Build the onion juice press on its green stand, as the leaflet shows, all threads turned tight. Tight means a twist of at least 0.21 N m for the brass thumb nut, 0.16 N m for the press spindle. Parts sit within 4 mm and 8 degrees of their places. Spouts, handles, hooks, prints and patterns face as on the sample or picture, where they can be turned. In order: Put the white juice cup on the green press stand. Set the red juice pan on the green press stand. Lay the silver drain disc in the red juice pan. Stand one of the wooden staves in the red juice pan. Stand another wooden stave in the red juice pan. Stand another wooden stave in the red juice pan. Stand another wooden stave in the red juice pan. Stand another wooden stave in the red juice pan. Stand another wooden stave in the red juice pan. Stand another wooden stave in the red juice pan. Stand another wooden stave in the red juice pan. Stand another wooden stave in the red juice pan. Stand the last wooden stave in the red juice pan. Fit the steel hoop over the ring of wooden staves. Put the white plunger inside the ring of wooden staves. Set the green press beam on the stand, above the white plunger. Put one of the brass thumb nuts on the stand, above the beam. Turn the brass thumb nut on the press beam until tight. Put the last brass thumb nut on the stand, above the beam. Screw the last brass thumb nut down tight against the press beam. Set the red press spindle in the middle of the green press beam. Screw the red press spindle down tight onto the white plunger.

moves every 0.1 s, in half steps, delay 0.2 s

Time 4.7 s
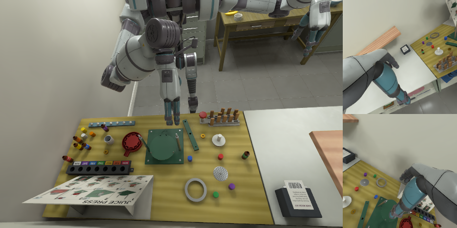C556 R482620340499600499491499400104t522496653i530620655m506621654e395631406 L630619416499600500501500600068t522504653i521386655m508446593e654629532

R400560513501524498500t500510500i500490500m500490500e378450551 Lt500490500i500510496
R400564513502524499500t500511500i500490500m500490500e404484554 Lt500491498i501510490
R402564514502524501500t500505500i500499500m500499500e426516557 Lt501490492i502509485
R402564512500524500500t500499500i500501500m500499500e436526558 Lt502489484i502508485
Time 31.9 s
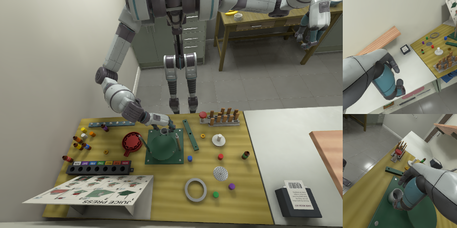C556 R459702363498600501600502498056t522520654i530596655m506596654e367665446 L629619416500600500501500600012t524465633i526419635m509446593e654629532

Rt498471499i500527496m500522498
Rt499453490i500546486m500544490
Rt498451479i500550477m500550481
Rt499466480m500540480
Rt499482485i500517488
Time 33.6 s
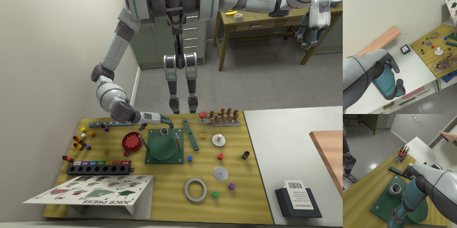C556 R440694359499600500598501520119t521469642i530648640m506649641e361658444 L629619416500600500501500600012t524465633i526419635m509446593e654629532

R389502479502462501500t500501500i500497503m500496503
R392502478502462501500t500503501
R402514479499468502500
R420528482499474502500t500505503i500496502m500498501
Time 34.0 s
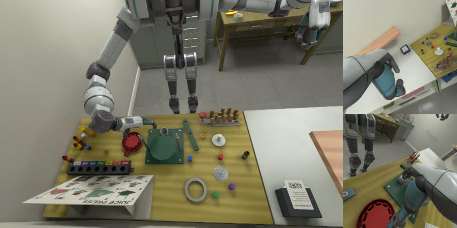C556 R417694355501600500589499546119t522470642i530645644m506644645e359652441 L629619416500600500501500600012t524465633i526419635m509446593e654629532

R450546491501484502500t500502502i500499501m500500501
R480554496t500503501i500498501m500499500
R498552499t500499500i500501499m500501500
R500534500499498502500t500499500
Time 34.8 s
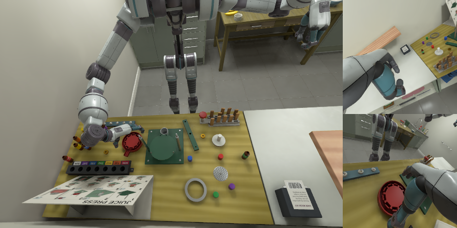C556 R405707352500600500582500558119t521472644i530643645m506644646e361652439 L629619416500600500501500600012t524465633i526419635m509446593e654629532

R500516500499502502500e498498501
R502532501
R502540501
R502540501
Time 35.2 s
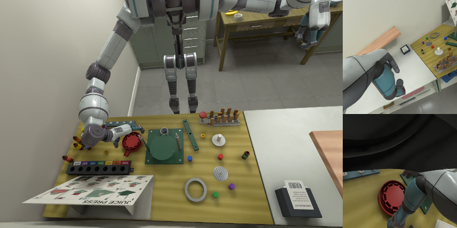C556 R405710352499600500582501557119t521472644i530643645m506644646e361653440 L629619416500600500501500600012t524465633i526419635m509446593e654629532

R500536500
R500528500
R502514501
hold
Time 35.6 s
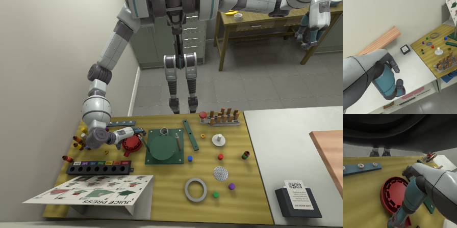C556 R406718352500600500582500557119t521472644i530643645m506644646e363655440 L629619416500600500501500600012t524465633i526419635m509446593e654629532

R500500500
hold
Rt500502501i500500501m500498502
Rt500505503i500496503m500495504
Rt500505503m500494504
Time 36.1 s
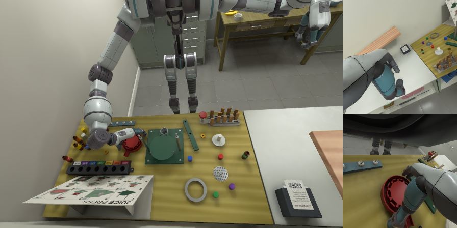C556 R406718352500600500582501557119t521472644i530643645m506644646e363655440 L629619416500600500501500600012t524465633i526419635m509446593e654629532

Ri500494504m500494504
Rt500502501i500495503m500494503
Ri500495503m500494503
Rt500502501i500495503m500494503
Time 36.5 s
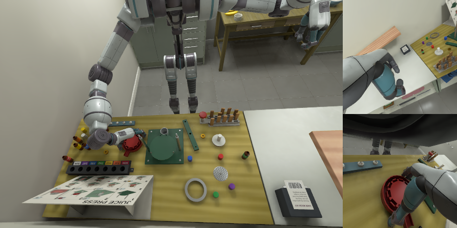C556 R406718352500600500582501557119t521477647i529638649m506637651e363655440 L629619416500600500501500600012t524465633i526419635m509446593e654629532

Rt500505503i500495503m500495502
Ri501500500m500499500
Rt500502501i500498501m500499500
Rt500511503i500491503m500496501
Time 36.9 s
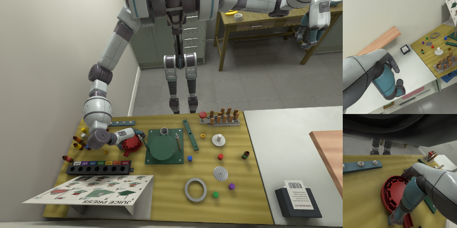C556 R406718352499600500582501557119t521480649i530634651m506631654e363655440 L629619416500600500501500600012t524465633i526419635m509446593e654629532

Rt501521504i499482505m500491501
Rt501530505i499478505m500488501
hold
Rt500527504i499479505m501488501
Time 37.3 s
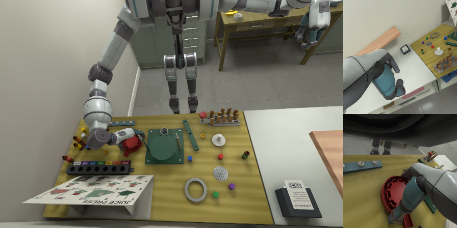C556 R406718352499600500582501557119t522483650i530632652m505630654e363655440 L629619416500600501501499600012t524465633i526419635m509446593e654629532

Ri499479505
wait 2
Re489480495
Re478462489
Rt498525504i499477506m501486502e476454489
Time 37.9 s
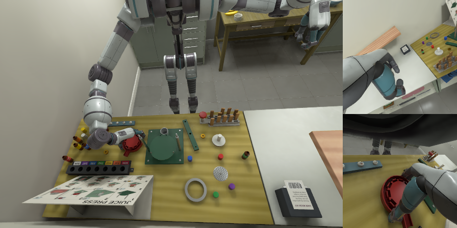C556 R406718352499600499582501557119t523485651i530633652m506631654e362654440 L629619416500600500501500600012t524465633i526419635m509446593e654629532

Re479456487
Re483454487
Re485456487
Re488456486
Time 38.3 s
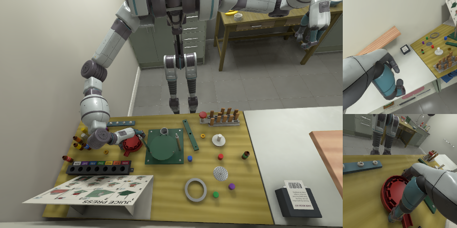C556 R406718352499600499582502557119t522484651i530634652m506631654e357644437 L629619416500600501501499600012t524465633i526419635m509446593e654629532

Re488456484
Re492456485
Re494456484
Re496456484
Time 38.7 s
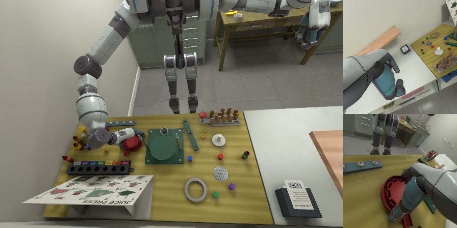C556 R406718352499600499582502557119t521484651i530634652m506632654e355634434 L629619416500600500501500600012t524465633i526419635m509446593e654629532

Rt499524504e499458483
Re501458484
Re501458482
Re504460480
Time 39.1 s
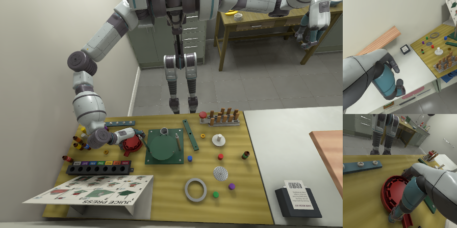C556 R406718352499600499582502557119t521484651i530634652m506631654e354624431 L629619416500600501501500600012t524465633i526419635m509446593e654629532

R498504499e505464483
Re505478489
hold
hold
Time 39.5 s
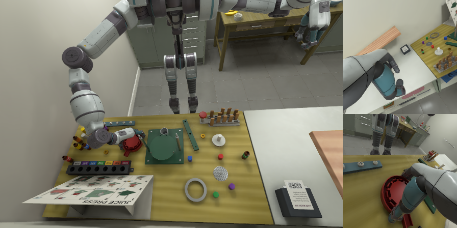C556 R406718352499600499582502557119t521484651i530634652m506631654e354617428 L630619416500600500501500600012t524465633i526419635m509446593e654629532

R499492502
R499480502
R500470500
R501464498
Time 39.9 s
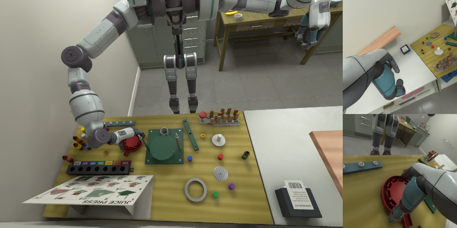C556 R406717353499600499582501557119t521484651i530634652m506631654e354616428 L629619416500600501501499600012t524465633i526419635m509446593e654629532

R502456501
R504446501t499523503i498475505e490472505
R504424501500504500500e484460510
R509408505502512501500e475456520
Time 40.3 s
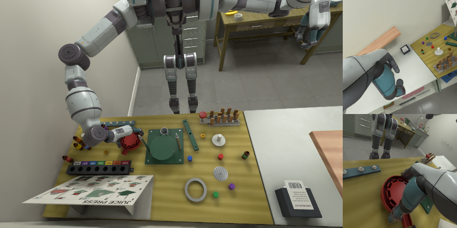C556 R406707352500600499582501557119t521484651i530633652m506631654e351612429 L629619416500600500501500600012t524465633i526419635m509446593e654629532

R530420519502532499500e460462536
R551446532501554498500e449470551
R559462539500566500500e445476563
R562466538498570499500e450476562
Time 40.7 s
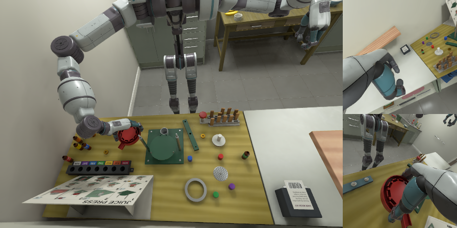C556 R412692356499600500593501537119t522484651i530633652m506632654e344604436 L629619416500600501501499600012t524465633i526419635m509446593e654629532

R561474539499570498500t497522503i499475506m502484502e455474558
R562476538499568498500e464472550
R556474528499562498500e476470539
R550476521499556498500e484470524
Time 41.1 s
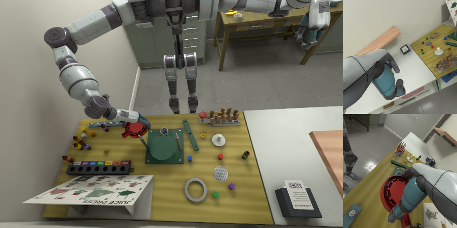C556 R424686364498600500599502486119t522484651i530634652m506632654e335597448 L629619416500600500501500600012t524465633i526419635m509446593e654629532

R543480515499554498500e492470514
R539482510499550498500e496472505
R537476501499548498500e499486502
R537480501501548498500t497521503e501514498
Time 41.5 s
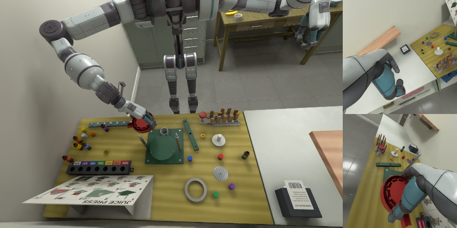C556 R435681367499600500583501445119t522484651i530634652m507632655e333591451 L629619416500600500501500600012t524465633i526419635m509446593e654629532

R537478495500550500500e504536493
R536476486498554501500e508546486
R536472478498560501500e522538469
R537470467498566499500e534522450
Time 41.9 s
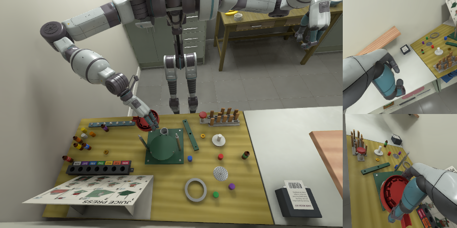C556 R442676365499600501556501417119t522484651i530633652m507632655e334596449 L629619416500600500501500600012t524465633i526419635m509446593e654629532

R537464453498570499500e549508433
R535466446499570502500e562502420
R531464438499570502500e574496416
R529468433499570502500e582494414
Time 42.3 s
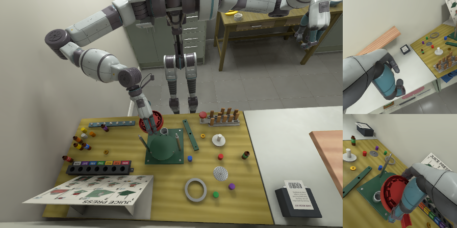C556 R450669355501600500508500400119t522484651i530633652m507632655e343599436 L629619416500600500501500600012t524465633i526419635m509446593e654629532

R529470432499570504500e591494415
R529478432499570504500e598496417
R527514439499564502500t497520503i498474506e595512427
R523550446499554502500e587532441
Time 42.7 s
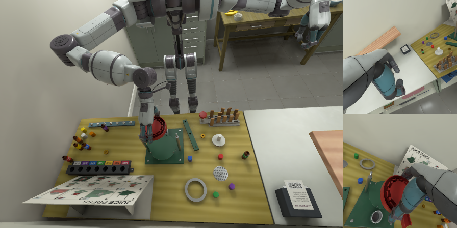C556 R455664342501600500463500407119t522484651i530633652m507632655e361598419 L629619416500600501501499600012t524465633i526419635m509446593e654628532

R514584467501534502500e564546461
R504598487499514502500e535550481
R498596499499504502500e516546496
R497582503e513540500
